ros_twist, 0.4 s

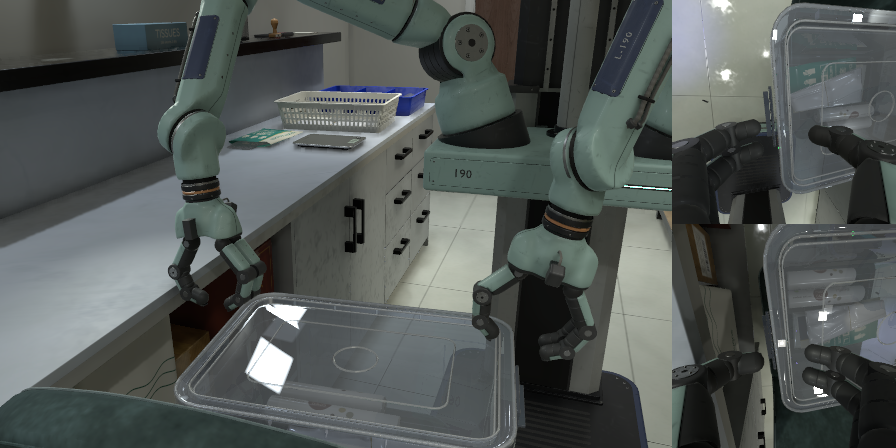R 518 -514 736, 9 13 -99, 5 99 14, 46, tips 0 -35 161, 15 33 162, -15 34 162. L 478 -40 737, 3 -23 -97, 10 -97 23, 57, tips 0 42 168, 15 -37 166, -15 -37 165. Camera 1262 -17 1188, -88 -34 -34, -36 93 -2

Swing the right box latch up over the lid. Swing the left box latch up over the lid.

right_twist: {linear: {x: -0.019, y: -0.005, z: 0.010}, angular: {x: 0.23, y: -0.26, z: -0.52}}
right_gripper: {position: 0.077}
right_thumb: {thumb_x: 0.000, thumb_y: -0.032, thumb_z: 0.030}
right_index: {index_x: 0.000, index_y: 0.030, index_z: 0.030}
right_middle: {middle_x: 0.000, middle_y: 0.029, middle_z: 0.030}
left_twist: {linear: {x: -0.004, y: 0.037, z: 0.002}, angular: {x: -0.51, y: -0.05, z: -0.02}}
left_gripper: {position: 0.072}
left_thumb: {thumb_x: 0.000, thumb_y: 0.008, thumb_z: 0.007}
left_index: {index_x: 0.000, index_y: -0.012, index_z: 0.018}
left_middle: {middle_x: 0.000, middle_y: -0.012, middle_z: 0.018}
